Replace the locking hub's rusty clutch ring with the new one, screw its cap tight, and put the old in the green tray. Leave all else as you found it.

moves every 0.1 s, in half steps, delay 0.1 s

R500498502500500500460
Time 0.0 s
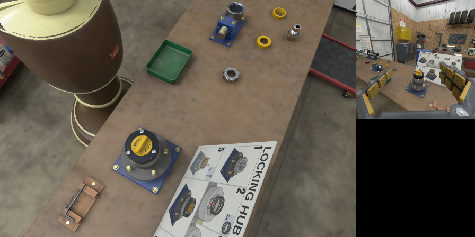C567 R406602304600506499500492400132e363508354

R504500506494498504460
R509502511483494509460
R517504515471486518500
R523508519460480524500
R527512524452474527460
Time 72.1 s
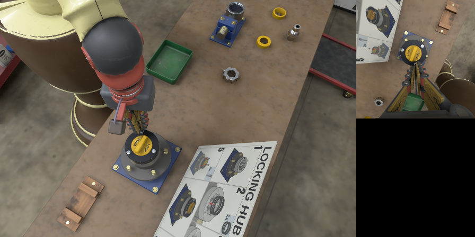C567 R475636309500600499400500504004e428497374

R498484504500500502500
R500484504500538500500
R502490502500568500500
R504496500500592498500
R506498498500604498500
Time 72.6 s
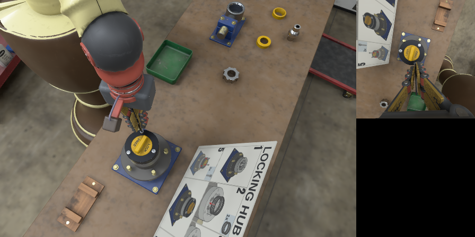C567 R475634309500600500404500528004e428496375

R504496496500608498500
R504496498500610500500
R502496498498610500500
R500496498498610500500
R498496498498610498500
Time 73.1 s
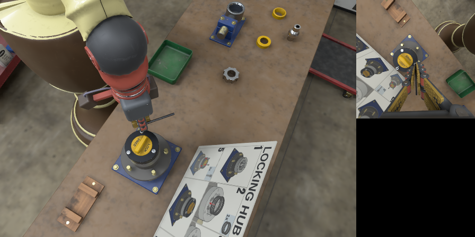C567 R476634308499600499472500596004e429497374

R498496496500610498500
R496496496500610498500
R496496498500610498500
R496496500498612498500
R494496500498612500500
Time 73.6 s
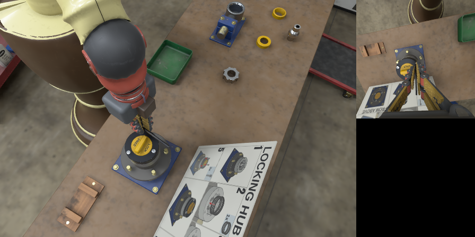C567 R476634306500600500567500574004e428498373

R494496500500610500500
R494498500500610498500
R492496501498610498500
R492496505498610498500
R494496506500610498500
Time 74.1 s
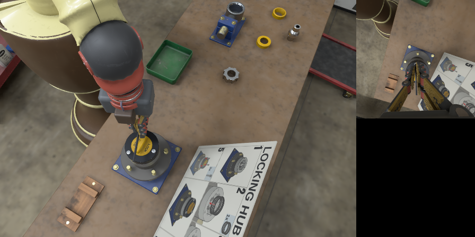C567 R474634306500600499598500482004e428498373

R494496506500610498500
R496496506500610500500
R495496508498612500500
R497498508498612498500
R497496510498608498500
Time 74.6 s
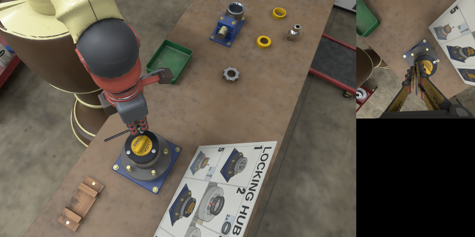C567 R473634307500600500536500407004e427497374

R497496508500602498500
R499496508500594500500
R500500506500572500500
R500500504500548500500
R500502504500526500500e506500492
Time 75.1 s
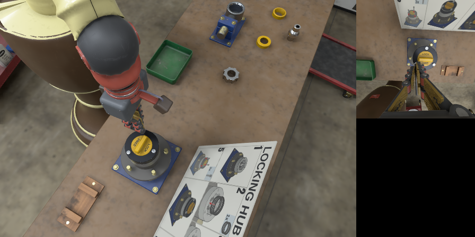C567 R473634308500600500458500409004e427497374

R498502504
R498504504
R498504504
R498504504500500500500
hold
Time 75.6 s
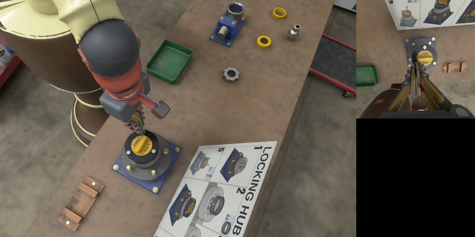C567 R473636308500600499451499413004e428497374

hold
R498498504500476500500
R498498502500448500500
R498498500502420502500
R498498500502400502500
R500498500502386502500
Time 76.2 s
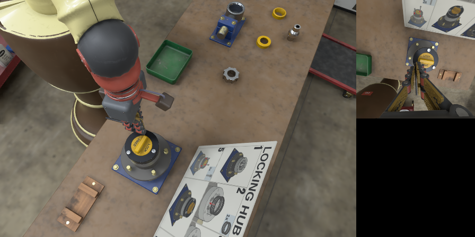C567 R473636307500600499482499402004e428497373

R500498500500382500500
R502498500502380500500
R502498500502378502500
R504498502502378502500
R504498502502378502500
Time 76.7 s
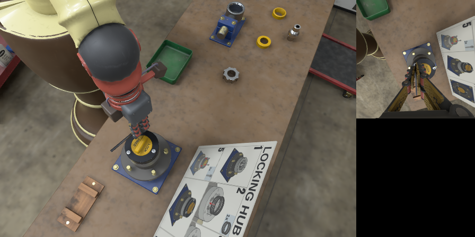C567 R474636306500600499578500437004e428498372

R504498504502378500500
R504498506502378500500
R503498508502378502500
R503498508502378502500
R501498510502378502500
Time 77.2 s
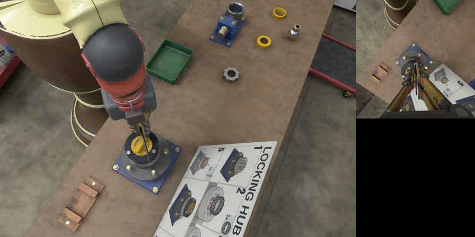C567 R476636305500600499591501542004e429498372

R501498510502378502500
R499498512502378502500
R497498512502378502500
R497498512502378502500
R495498512500378502500
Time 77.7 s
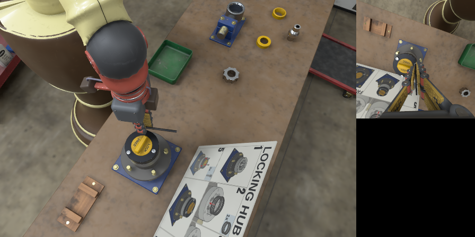C567 R477635307500600499502501600004e429497373

R493498510500378502500
R493498510502378504500
R494498508502380504500
R492498507500382502500
R492498505500400500500
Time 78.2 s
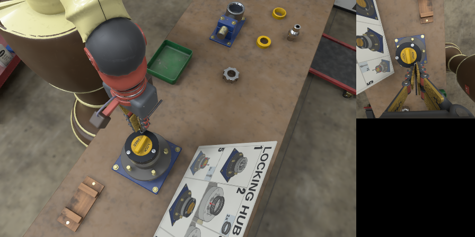C567 R476635308500600500411500546004e429497374

R494496506500426502500
R496490504
R498484504500500502500
R500484504500538500500
R502490502500568498500
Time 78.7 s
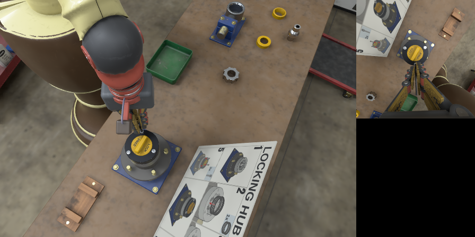C567 R475635309500600499400500496004e428496375

R506496500500592498500
R506498498500604500500
R504498498500610500500
R502496498498610498500
R500494498498610498500
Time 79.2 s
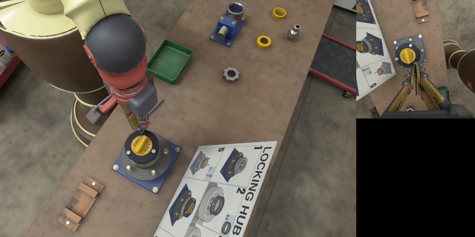C567 R476634308499600500429500571004e428497374

R500496498500610498500
R500496496500610498500
R500498496500610500500
R498496498500610500500
R496496500498610498500
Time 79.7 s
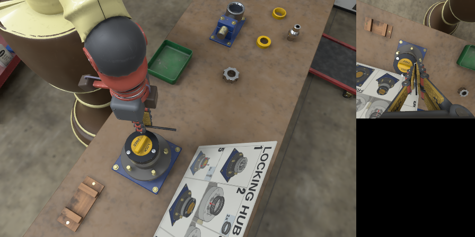C567 R476634307500600500522500598004e429497373

R494496500498610498500
R492496499500612498500
R492496499500612498500
R494496500500610500500
R494498502500610500500
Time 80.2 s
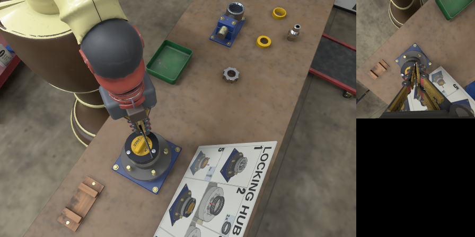C567 R475634306500600500595500532004e428497373

R494496504498610500500
R492496505498610498500
R494496508498610498500
R496496506500610498500
R498496506500610498500
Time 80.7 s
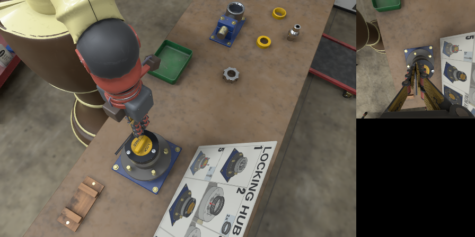C567 R474634306500600500577500437004e427497373

R497496508498612500500
R497496510498610500500
R497496508498602498500
R498496506500592498500
R500498506500572500500
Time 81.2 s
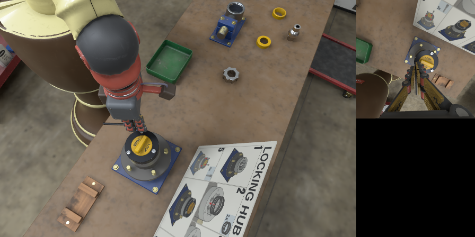C567 R473634307500600499489499401004e427496374

R500500504500550500500
R500502504500526500500
R500502504
R500504504
R498506504
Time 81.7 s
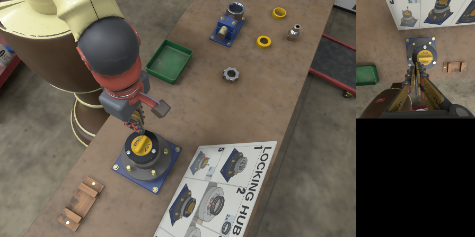C567 R473635308500600500451500413004e427497374

R498504504500500500500
hold
hold
R498498504500476500500
R498498502500448500500
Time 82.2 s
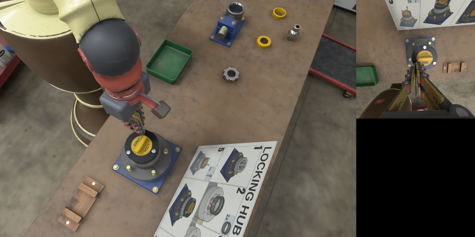C567 R473635308500600499451499413004e428497374

R498498502502420500500
R498498500502400502500
R498498500502386502500
R500498500502380502500
R502498500502378502500
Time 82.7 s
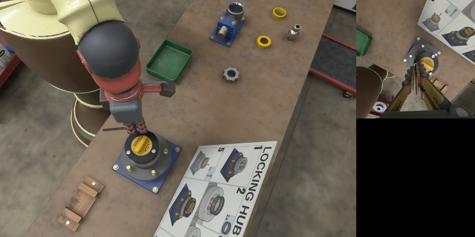C567 R473635307500600499523499403004e428497373

R502498500502378502500
R504498502502378500500
R504498502502378500500
R504498504502378502500
R504498506502378502500
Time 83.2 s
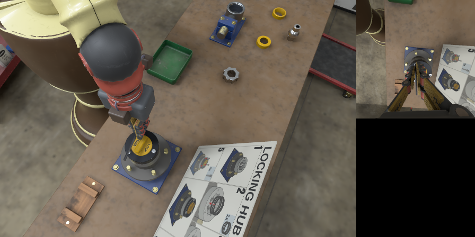C567 R474635305500600499597500477004e428498373

R503498508502378502500
R503498508502378502500
R501498510502376502500
R501498510502376502500
R499498512502378502500
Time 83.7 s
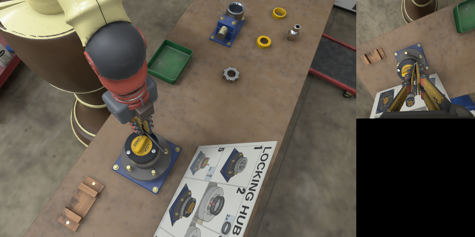C567 R476635306500600499564501577004e429498373

R499498512502378502500
R497498512502378504500
R495498512502378504500
R493498510502378502500
R493498510502378502500
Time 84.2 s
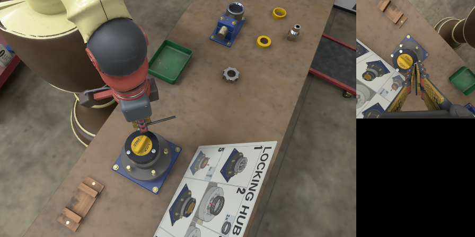C567 R476635308500600499460501591004e429497374

R494498508500378502500
R492498507500380502500
R494498506502398502500
R494496506502426502500
R496490506500464502500
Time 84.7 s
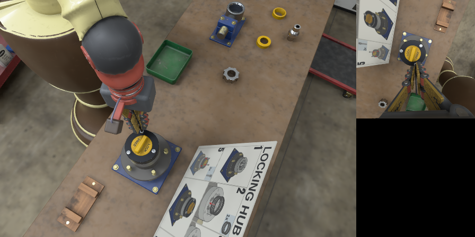C567 R475635309500600499400500510004e428497374

R498484506500500500500
R500484504500538500500
R502490502500568500500
R506496498500592500500
R506498498500604498500
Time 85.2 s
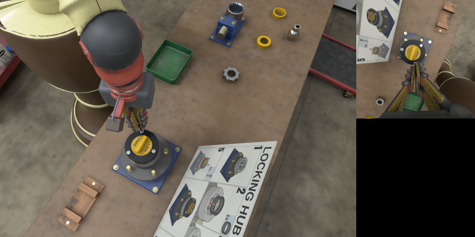C567 R475633309500600500402500520004e428496375

R504498498500608498500
R502496498498610498500
R500496498498612500500
R500496498500610500500
R500496496500610498500
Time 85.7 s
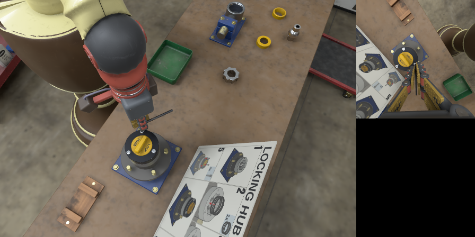C567 R476634308500600500463500593004e428497374

R500496496498610498500
R496496498498610498500
R496496500500610498500
R494496500500610498500
R494496498500612500500
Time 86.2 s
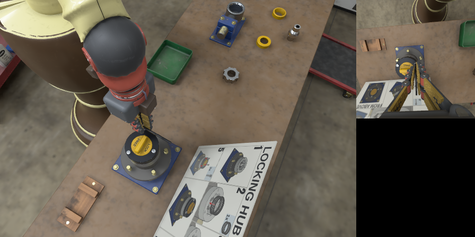C567 R476633306500600500559500581004e428497373

R494496500500612500500
R494498502500610498500
R492498503498610498500
R492496503498610500500
R494494504498610500500
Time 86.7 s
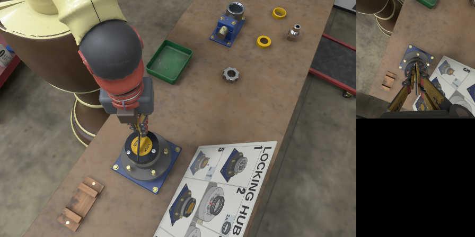C567 R475634306500600500600500492004e428497373

R494496506500610498500
R494496508500610498500
R495496508498610498500
R497496508498610500500
R499496508500610500500
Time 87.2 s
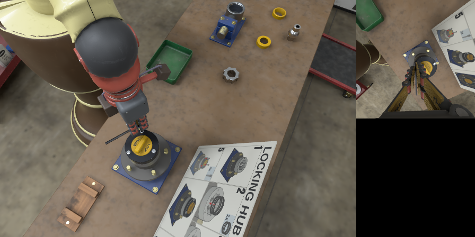C567 R473634307500600500546500411004e427497374

R499496508500604498500
R500496506498594498500
R500498506498572500500
R500500506500548500500
R500502504500526500500
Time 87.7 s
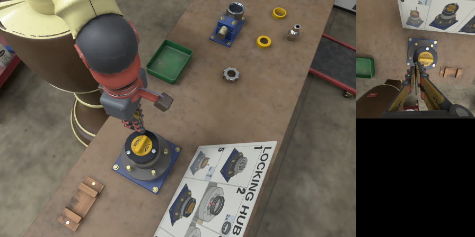C567 R473633308500600499462499408004e427496375

R498504502
R498504502
R498506504
hold
hold
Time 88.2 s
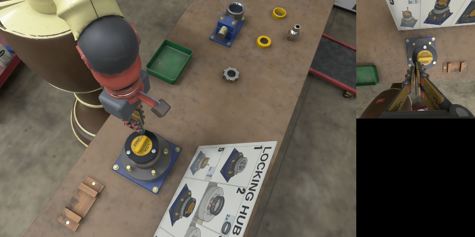C567 R474634308500600499451499413004e427497374

R498504502500484500500
R498504500500474500500
R498504502500492500500
R498504504500520500500
R500500506500534500500
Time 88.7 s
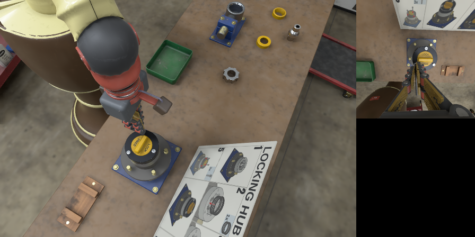C567 R473635308500600499459499409004e427497374

R500498506500532500500
R498498506500506500500
R498498504500482500500
R498498504502480500500
hold
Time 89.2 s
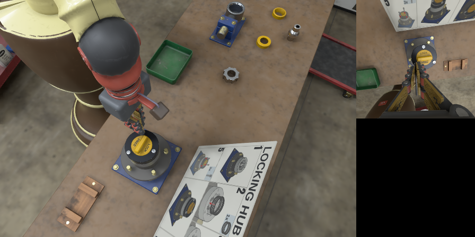C567 R474635308500600499448499415004e427497374

hold
R498498504500500500500
R498498504500496500500
R498498504500476500500
R498498502502450500500
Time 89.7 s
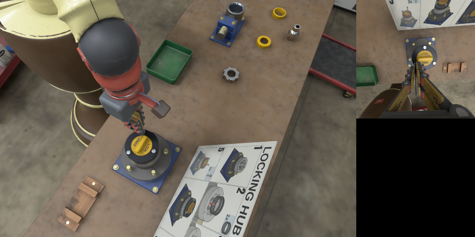C567 R473635308500600499452499412004e427497374

R498498500502422502500
R498498500502400502500
R498498500500388502500
R500498498500382500500
R502498500502378502500
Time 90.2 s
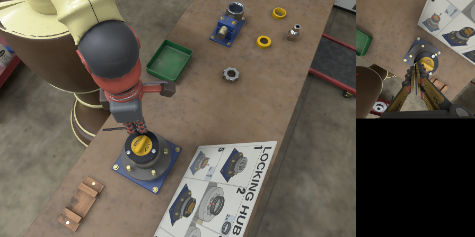C567 R473635307500600499523499403004e427497373

R502498500502376502500
R504498502502378502500
R504498502502378502500
R504498504502378502500
R504498506502378502500
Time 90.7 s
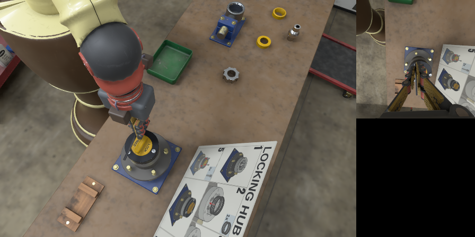C567 R475635305500600499597500477004e428498373

R504498506502378502500
R503498508502378502500
R503498510502378502500
R501498510502378502500
R499498510502376502500
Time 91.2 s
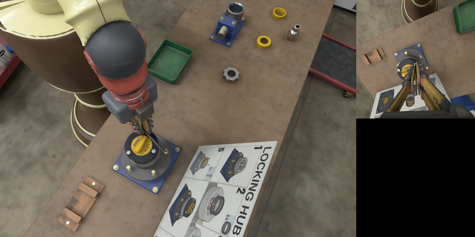C567 R476635306500600499564501577004e429498373

R499498512502376502500
R497498512502378502500
R495498510502378504500
R495498510502378504500
R493498510502378502500
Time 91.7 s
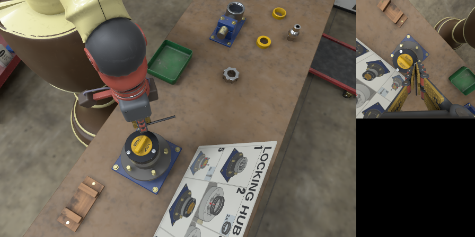C567 R476635308500600499459501591004e429497374

R494498508502378502500
R492498507500382502500
R494498506500400502500
R494496506500424502500
R496490504
